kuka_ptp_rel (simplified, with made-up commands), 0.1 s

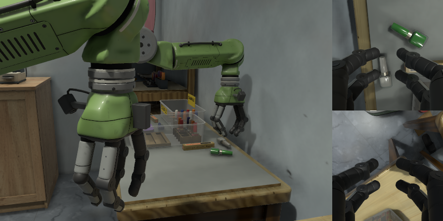R joints -24 -39 83 64 128 137 72, 389 -58 134, -1 0 -100, 17 99 0, 24, tips 18 -20 147, 18 20 147, -18 20 146, -18 -20 146. L joints 33 31 23 38 45 -115 29, 556 470 73, 4 -11 -99, -92 -39 1, 23, tips 19 20 147, 18 -19 146, -18 -19 146, -18 20 146. Torso joints 703. Base. Camera 533 -370 337, -21 95 -23, 97 22 1

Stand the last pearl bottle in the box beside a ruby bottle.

R: GRIP(24.3)
L: PTP_REL {A1 -0.04, A2 1.00, A3 -0.94, A4 -0.73, A5 -0.70, A6 1.52, A7 1.04}
L: GRIP(23.3)
